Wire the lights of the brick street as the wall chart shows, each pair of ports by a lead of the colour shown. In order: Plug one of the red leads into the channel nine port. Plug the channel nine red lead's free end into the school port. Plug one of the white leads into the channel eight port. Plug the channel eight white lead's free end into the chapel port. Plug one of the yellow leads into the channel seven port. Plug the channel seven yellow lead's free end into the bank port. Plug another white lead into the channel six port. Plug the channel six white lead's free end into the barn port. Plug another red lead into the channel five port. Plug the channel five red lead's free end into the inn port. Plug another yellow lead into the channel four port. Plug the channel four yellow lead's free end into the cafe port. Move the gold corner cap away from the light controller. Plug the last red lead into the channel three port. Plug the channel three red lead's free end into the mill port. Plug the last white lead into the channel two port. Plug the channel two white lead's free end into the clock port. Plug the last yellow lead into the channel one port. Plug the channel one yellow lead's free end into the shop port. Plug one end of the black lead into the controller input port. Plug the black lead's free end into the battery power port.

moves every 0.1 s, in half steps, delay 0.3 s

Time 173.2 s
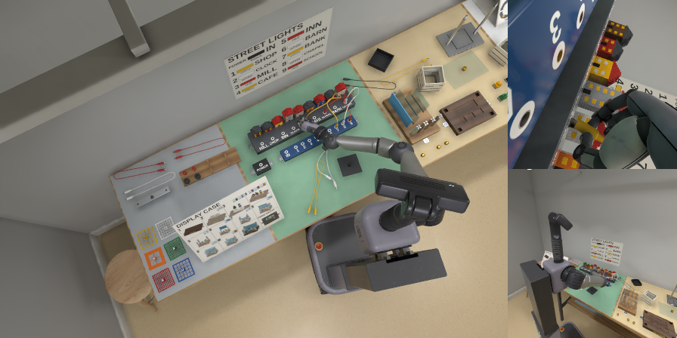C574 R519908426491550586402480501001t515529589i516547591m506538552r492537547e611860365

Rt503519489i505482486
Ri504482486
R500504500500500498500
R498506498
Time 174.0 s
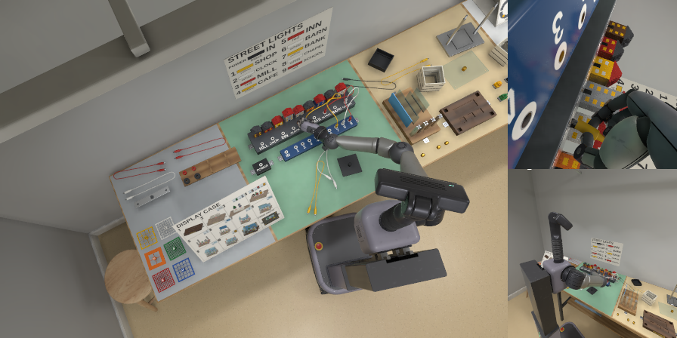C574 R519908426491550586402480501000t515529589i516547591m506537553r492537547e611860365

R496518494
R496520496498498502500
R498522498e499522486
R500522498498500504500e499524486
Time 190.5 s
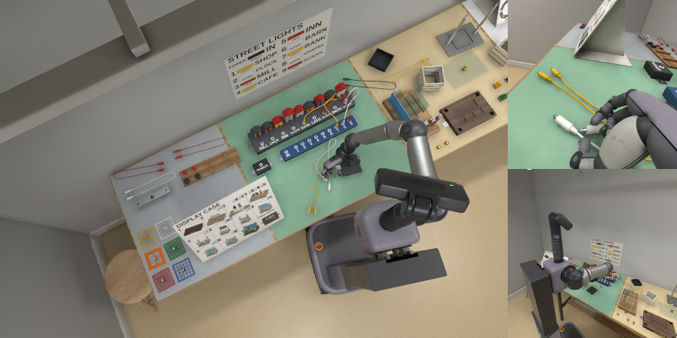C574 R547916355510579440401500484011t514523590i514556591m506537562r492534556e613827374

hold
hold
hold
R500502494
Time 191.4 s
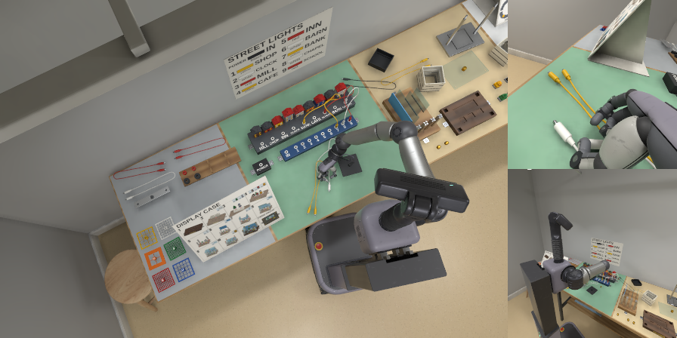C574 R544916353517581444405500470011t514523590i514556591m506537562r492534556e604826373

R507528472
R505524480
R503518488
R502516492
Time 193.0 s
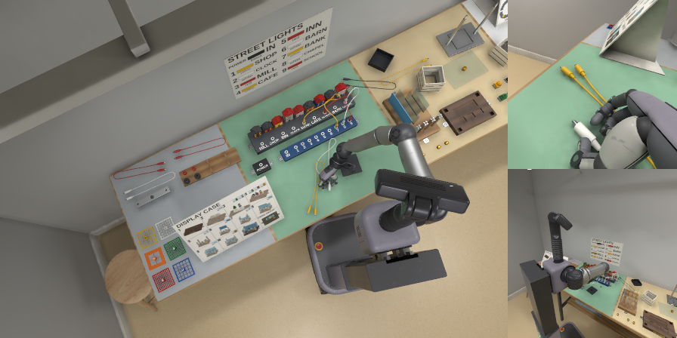C574 R545923346517582445405499469011t514523590i514556591m506537562r491534552e605831373

hold
Rt500500499i500497499
R514518497t500502498i501497498m500500499r500499504
R514510497t500505497i501495497m500500498r500500503
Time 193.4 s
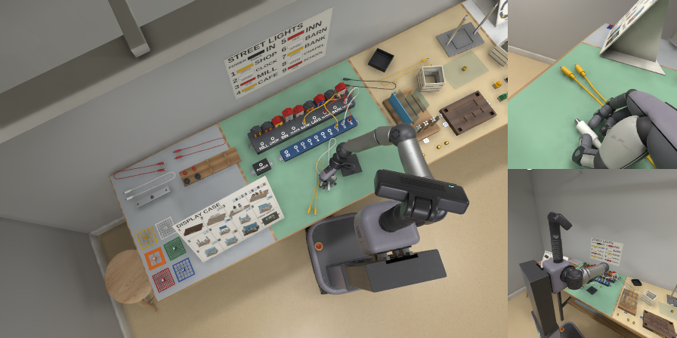C574 R545923345517582445405499469004t515527591i515550592m506537562r492535550e605831373

R514494497t500506498i501495498
R512474497i501494498m500500498r500499502
R506462498t501507497m500500498r500499501
R500456498496502498500t501508496i501493496
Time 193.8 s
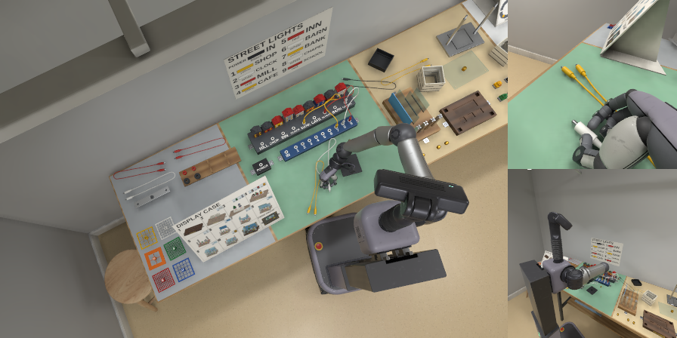C574 R546923345518582445405500469003t515527590i516548591m506537561r492535550e605831373

R498466498t501509496i501492496m500500498r500501498
Rt502510495i502491495m500500497r500500498
Rt502511495r500500498
Ri502490495m500500497r500500498
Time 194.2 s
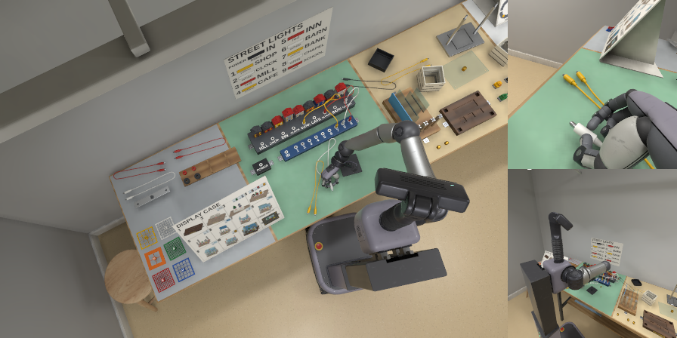C574 R547917345518580443405500470002t514528590i515547591m506537558r492534552e606827374

Rr500500498
hold
Rt501508496i498494497m500501498r500501498
Rt501510495i498494497
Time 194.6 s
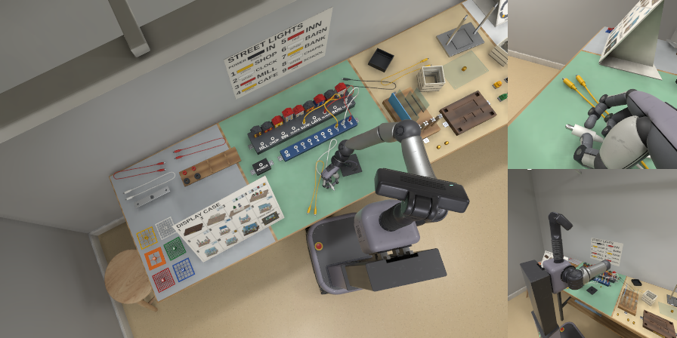C574 R547916345518580443405500470000t514529590i520545591m506537555r492535549e607825374

Rt500502502i497501502m499499509r500499507
Ri498501502
Rt501500501i499500501r500499507
Rt502509495i502491495m500501501r500500501
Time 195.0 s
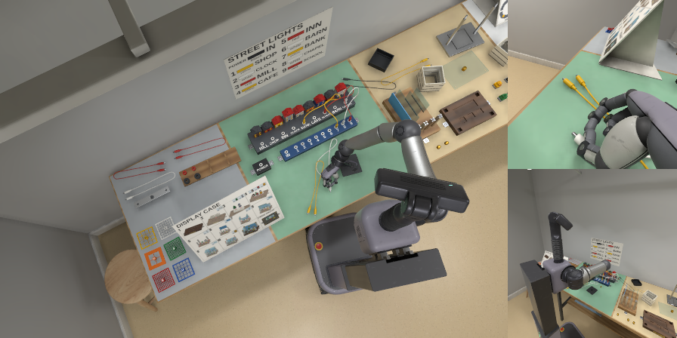C574 R547916345518580443405500470000t514534589i517542590m506538553r492535547e607825374

Rt502509494i502490493m500500497r500500497
Rt501505497i501495497m500500498r500500497
R496498504500496500500t501503498i501497498r500500499
R491496512500492500500t500496500i499505500m500500501r500500502
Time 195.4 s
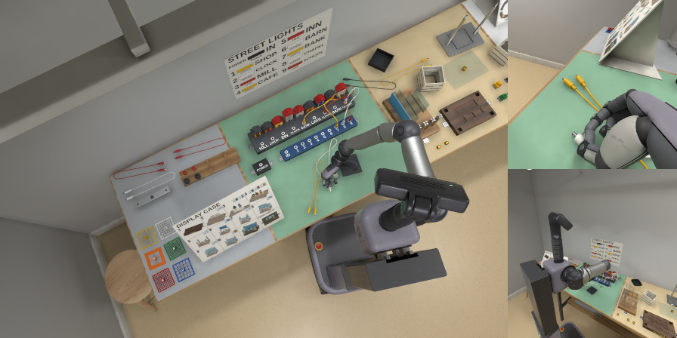C574 R547916345518580443405500470000t514534590i516542591m505536562r492534555e607825374

R481494525502482500500t500490501i498512500m500500502r500500503
R470490541502470502500t500489501i498514501
R461486558502460502500
R455484568502456502500m500501501
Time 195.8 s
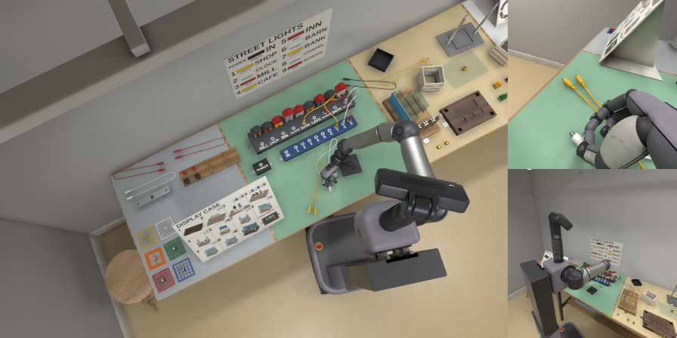C574 R546915346520580443405500467000t514532590i516544591m505536560r492534553e606825374

R457484566502458500500i500501500
R461486556502466500500
R472488543502478500500t500500499i500499500
R483490527
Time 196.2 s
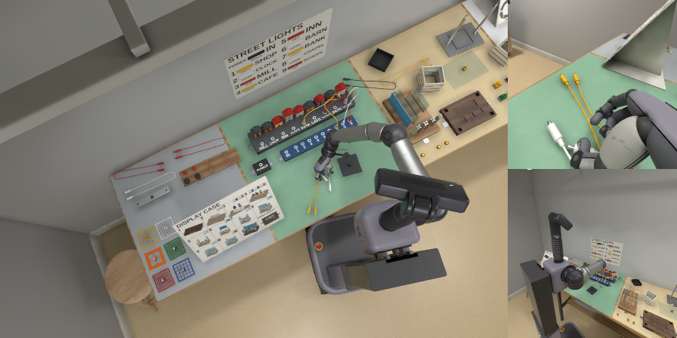C574 R540914356531581449415500448011t514523591i514557592m505536562r492534555e596828371

R491494516
R496498506500498500500
hold
hold
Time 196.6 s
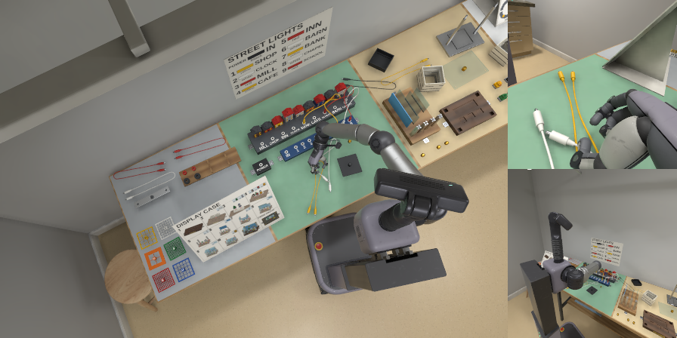C574 R536912363537581454422500438011t514523590i515556592m505537562r492534555e586834367

hold
hold
B503504500
B509514500
B514523500
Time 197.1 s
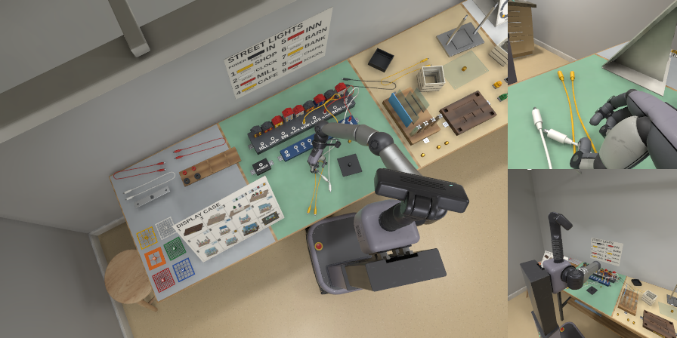C574 R536912364537581454422500437011t514523590i515556592m505537562r492534555e585835366

B515524500
B509515500
hold
hold
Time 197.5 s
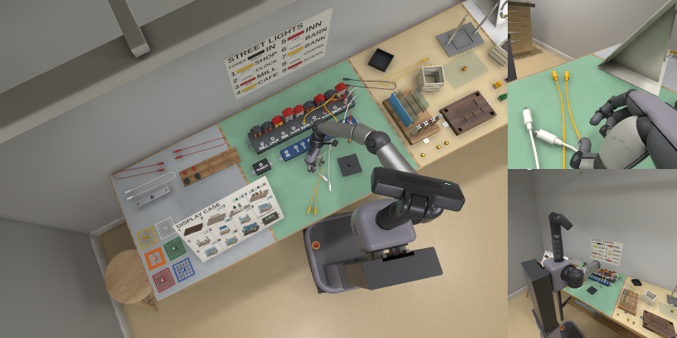C574 R531911366537581454422500437011t514523590i515556592m505537562r492534555e580835368

hold
hold
hold
hold
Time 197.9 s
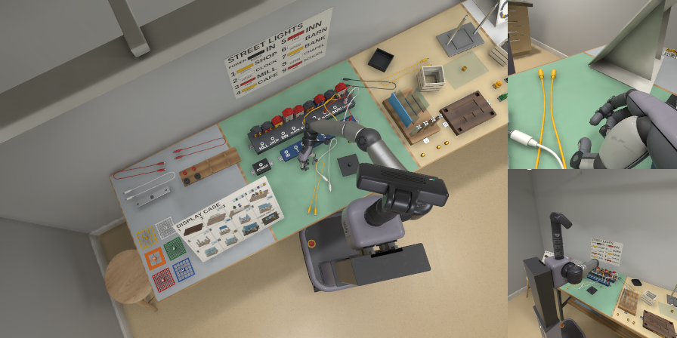C574 R526912367537581454422500437011t514523590i515556592m505537562r492534555e575835370

hold
R512502491500498500500
R525508483500494500500
R541514474500492500500
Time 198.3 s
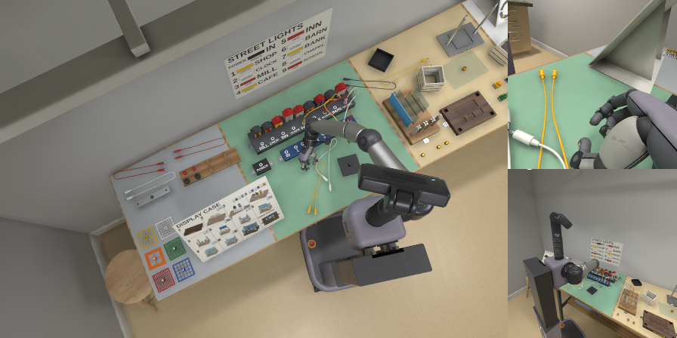C574 R526912367537581454422500437011t514523590i515556592m505537562r492534555e575835370

R552518468500490500500
R547516470500492500500
R537512478502494500500
hold
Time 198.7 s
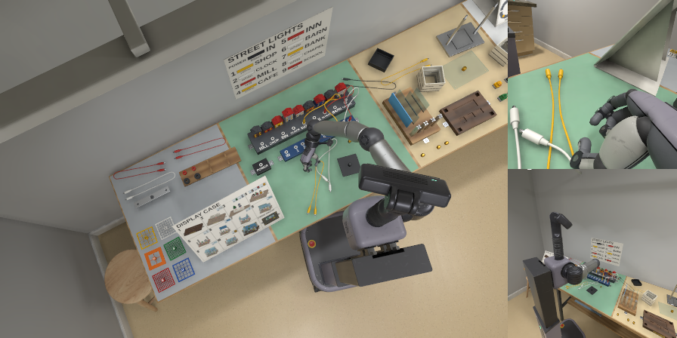C574 R529913365538581455424500435011t514523590i515556592m505537562r492534555e577834371

R508502492500498500500
hold
hold
hold
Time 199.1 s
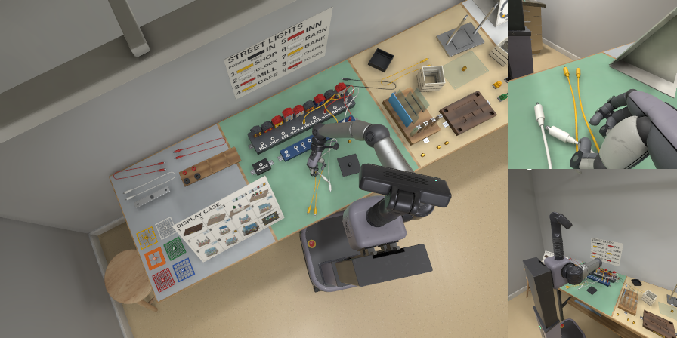C574 R536915362540581457426500432011t514523590i515556592m505537562r492534555e581831373

R504504492
R511512486
R519522477
R523530473
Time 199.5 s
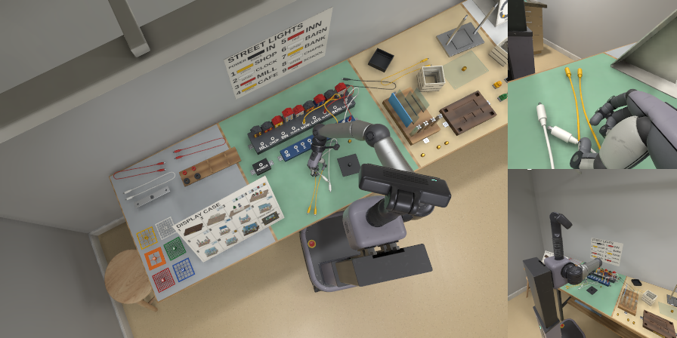C574 R536915362540581457427500432011t514523590i515556592m505537562r492534555e582831373

R523534473
R519534479
R511528486
R506520492
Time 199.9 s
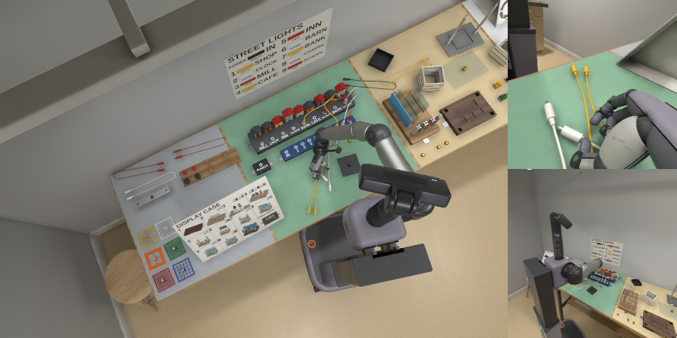C574 R539919358540581457427500432011t514523590i515556592m505537562r492534555e583832374

hold
hold
hold
Rt500504501i500495500
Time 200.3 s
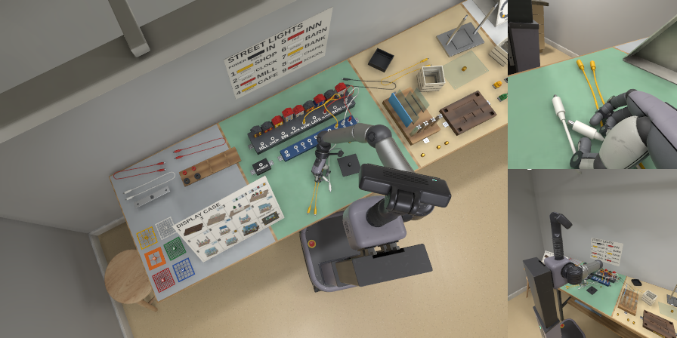C574 R541923356540581457427500432011t514523590i515556592m505537562r492534555e584835374

hold
Ri501494499
Rt500503500i501494500
Ri501495500
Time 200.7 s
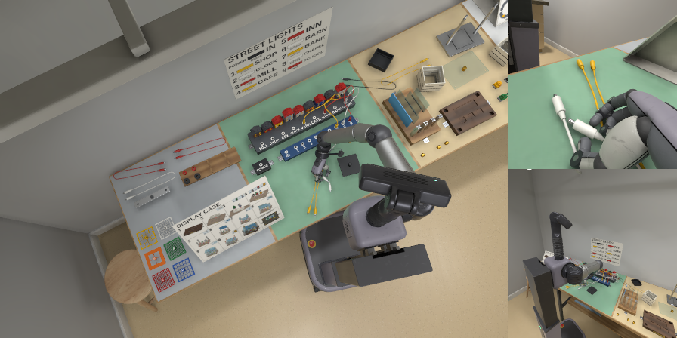C574 R541924356539581457427499432009t514524591i515554592m505537562r492534555e584835374

Rt500503499i500495500
Rt500502498i500496498
Rt501511493i502488492m500500498r500500498
Rt503519488i505481486m500500497
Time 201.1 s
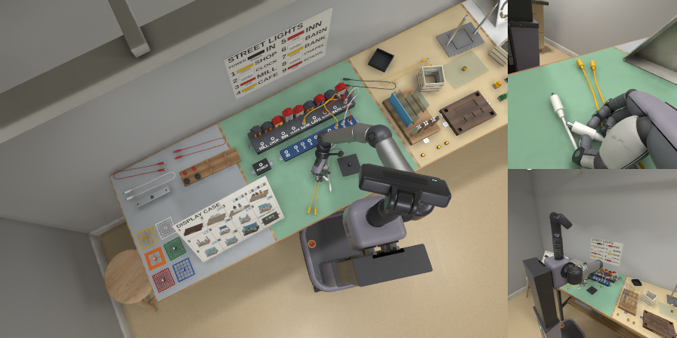C574 R541924356539581457427499432003t514527591i516548592m505537562r492534555e584835374

Rt503521487i504480485r500500497
Rm500500497
R504496496t503522487r500500498
R504484498t503522486i505480484m500500497r500500498
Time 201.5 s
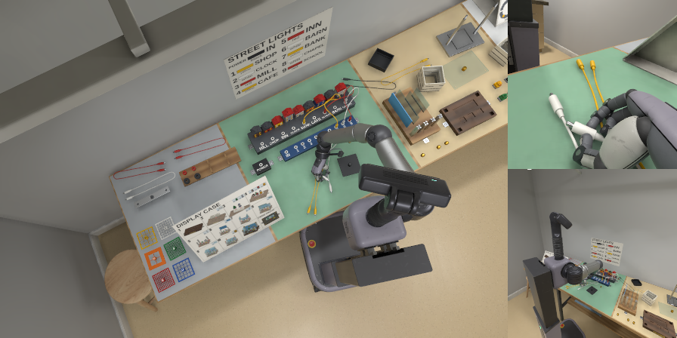C574 R541924356539581457427499432001t515528590i516546591m505537560r492534554e584835374

R504466498i505479484r500500498
R502450498t503521487i504480485m500500497r500500498
R498450498t502517491i503484489r500500498
R498460498t502512494i503488493m500500498r500500498
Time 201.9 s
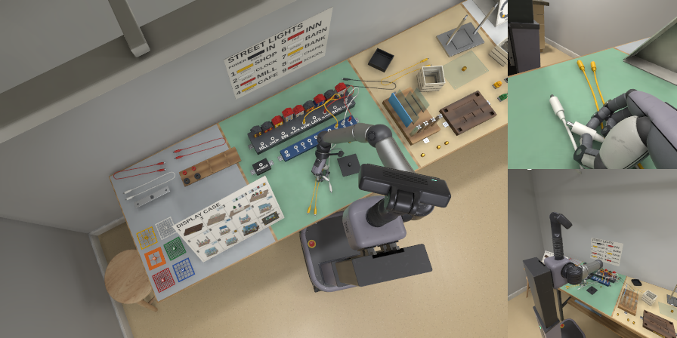C574 R541922356540581457427500432001t514528591i516546592m505537557r492534552e584834374

R498476498m500500498r500501498
Rr500501498
R500494500t501512494i502489493m500501498
hold
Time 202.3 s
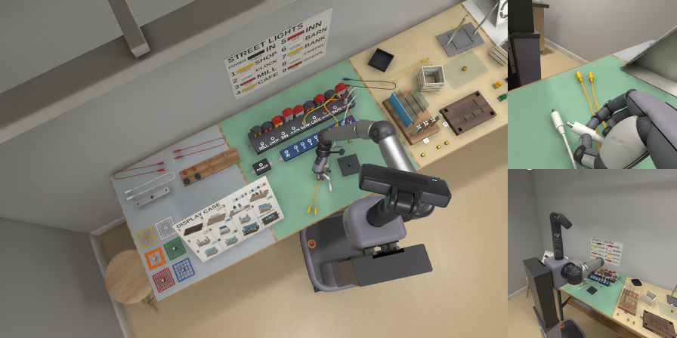C574 R541915356540581457427500432001t514528591i515545592m505537554r492534549e586827375

Rr500501499
hold
hold
hold
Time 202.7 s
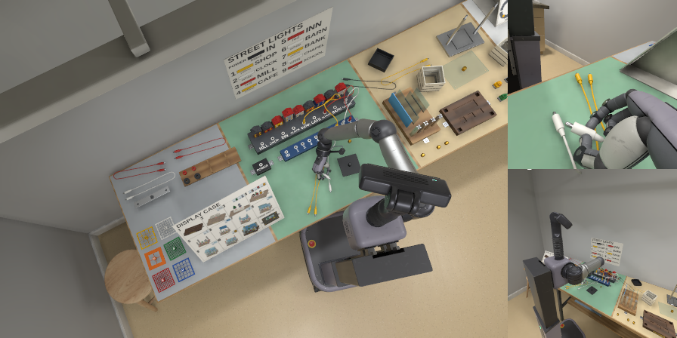C574 R541914356540581457427500432002t514527591i517545592m505538552r492535548e586826375

hold
hold
R498486498
R498470498
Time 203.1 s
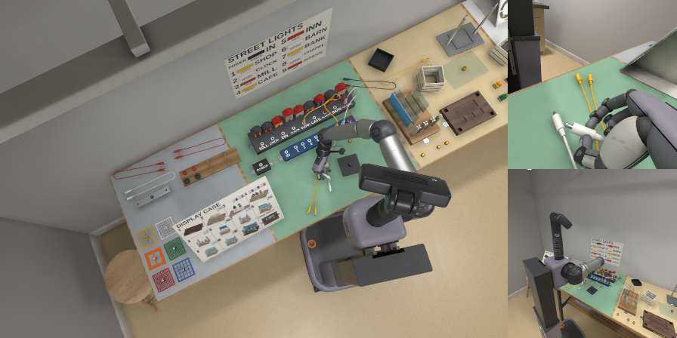C574 R541914356540581457427500432002t514527591i517545592m505538552r492536547e586826375

R500438496500500498500
R500410494498500498500
R502380490498502498500
R505360488t503514492i501487491
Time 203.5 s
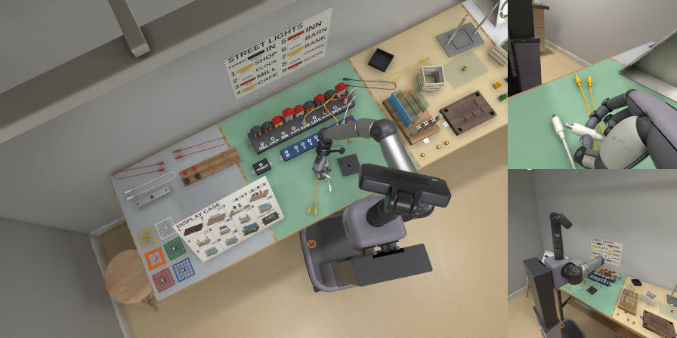C574 R541912356540581457427500432002t514528591i517545592m505538552r492536547e586825375

R509348482498502498500t504517491i502485490m500500501
R511342478t504519489i502483488
R511340474t504520487i504482486
R513340473t504522486i505480484
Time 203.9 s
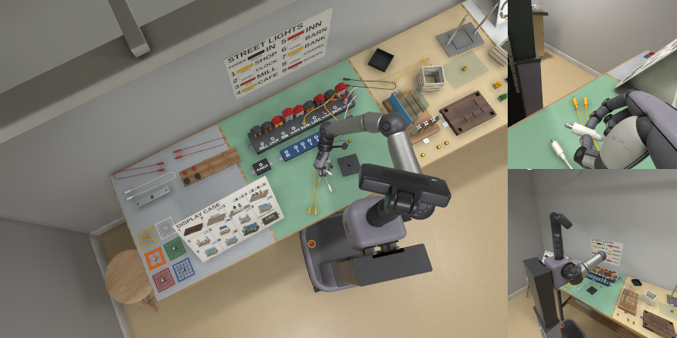C574 R542892355540580456426500433002t514528591i517545592m505538552r492536547e590811375

R515340471t504523485
R515342471
R515342471
R513342473500502502500
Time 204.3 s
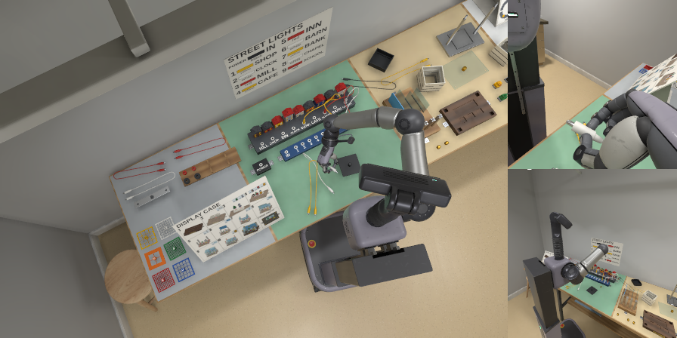C574 R544869352540580456426501433001t515528591i516545592m505538553r492536547e598793370

R511340472502506502500
R509340474504508504500e547438434
R505340476508510506500
R503342478510514508500
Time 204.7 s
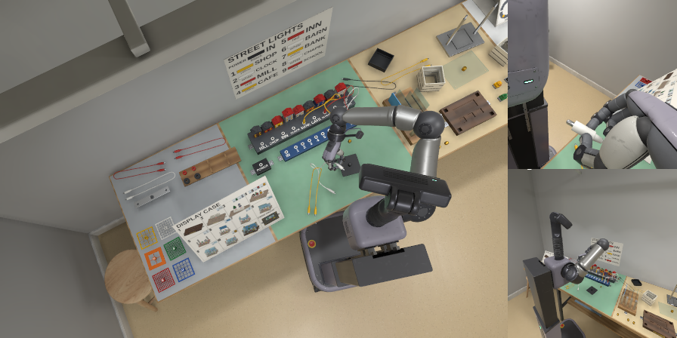C574 R546840347540580456425500434001t515528591i516545592m505538553r492536547e608779361

R499344480514518511500
R499350484516520511500
R500366490518520511500e532478455
R506386496518520511500t503521487i505481485e533494476
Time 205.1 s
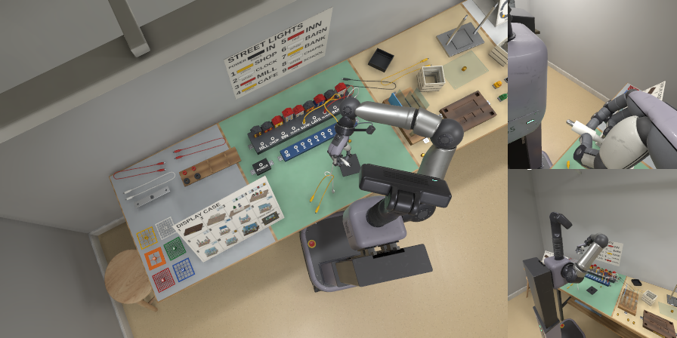C574 R547813343533584457421500439001t515528591i516545592m505538553r492536547e615769350

R516418509516518509500t503517490i504484489m500500499e538508494
R527448521512516509500t502514492i503487491
R537472530510512506500t502513493i503488492
R541488532508510504500t501512494i502489493e542518504
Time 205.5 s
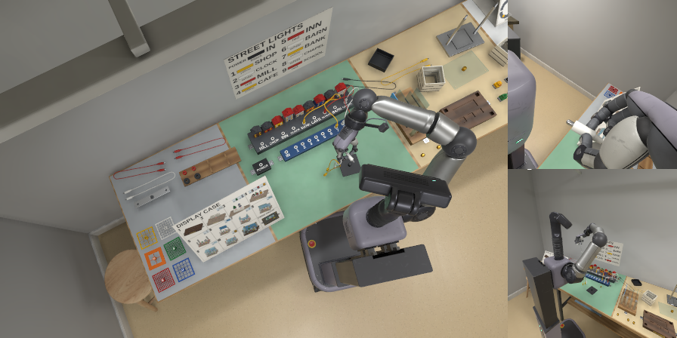C574 R547792342523590463414500448001t515528591i516545592m505538553r492536547e621765342

R542496534508510504500e544524510
R544500534508510502500e544524510
R544502536510508502500t502512494
R544502534510508502500
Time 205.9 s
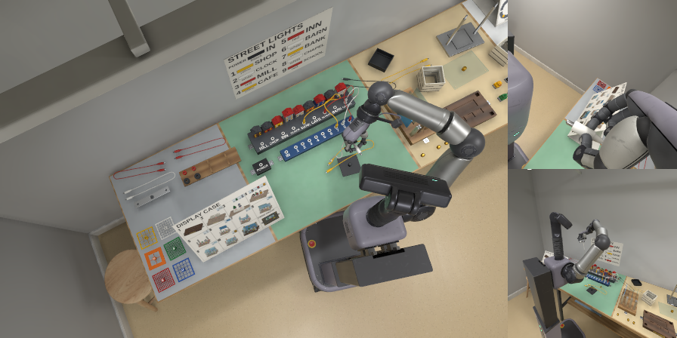C574 R553787347517593466411500455002t515528591i516545592m505538552r492536547e628767342

R542500534508508502500
R543500532508508502500
R539500532508508502500
R535500528508508502500
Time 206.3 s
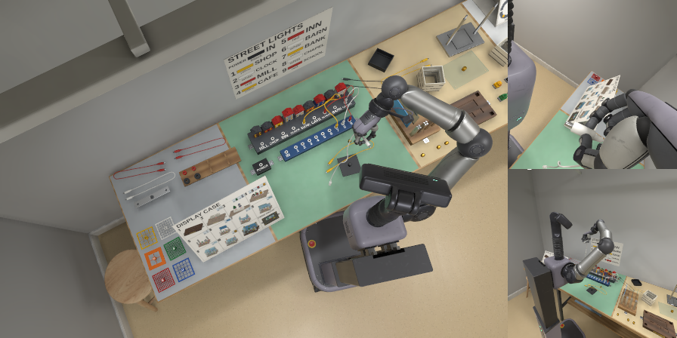C574 R561788353513595470409500460002t514528591i517545593m505538552r492536547e635771343

R525498521506506502500
R517498513
R508498506502502500500
hold
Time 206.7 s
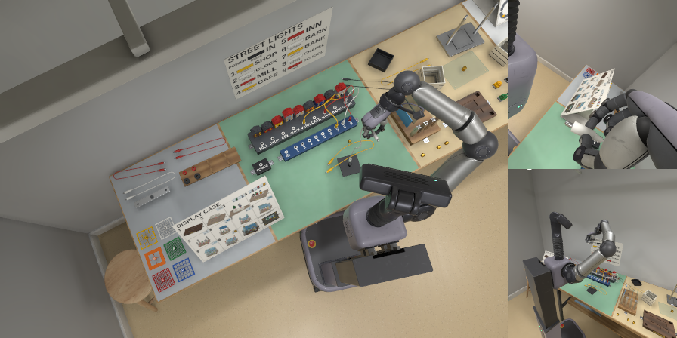C574 R568788359510596474407500464002t514528591i517545593m505538552r492536547e640773342

hold
R498500500
hold
hold
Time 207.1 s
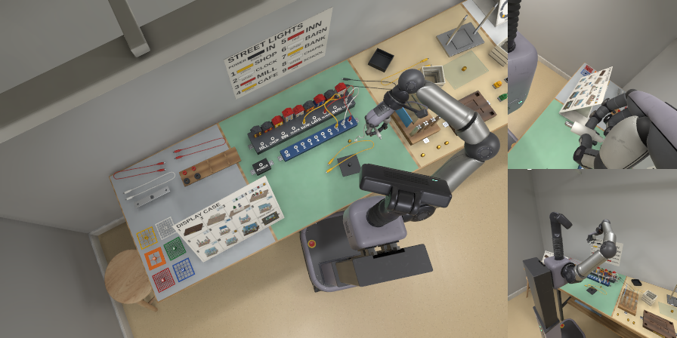C574 R569788360510596475406500465002t514528591i517545593m505538552r492536547e641774342

hold
hold
R494498498
hold
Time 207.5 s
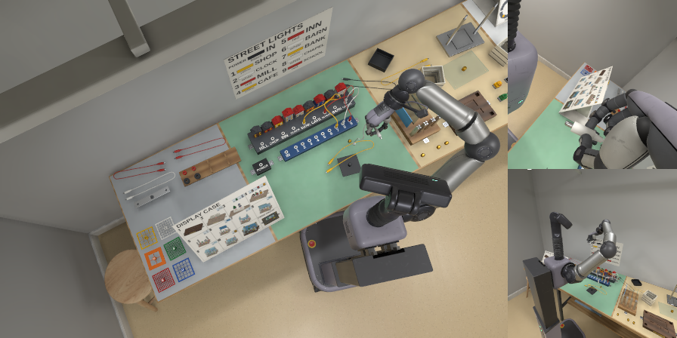C574 R570788360510596475406500465002t514528591i517545593m505538552r492536547e641774342

hold
hold
hold
hold
